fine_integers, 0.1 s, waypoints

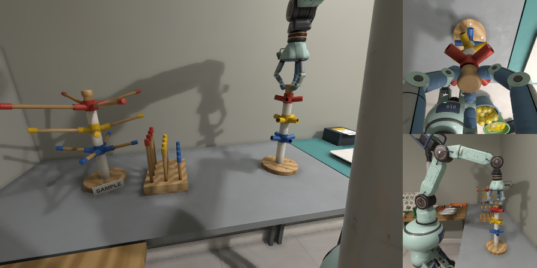R 501 -120 344, 0 0 -100, -47 -88 0, 27, tips 0 -22 146, 18 10 145, -18 11 146. Base. Camera -135 335 401, 93 -16 -33, -18 -98 -2
50122,-11964,34376,-30491,7544,-36,2680,0,-2200,14593,1820,972,14534,-1844,1117,14579,0,0,0

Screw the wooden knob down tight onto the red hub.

49923,-12022,34394,-29209,11579,-22,1260,0,-406,13786,-458,-188,13241,184,-517,13185,23,-27,-2
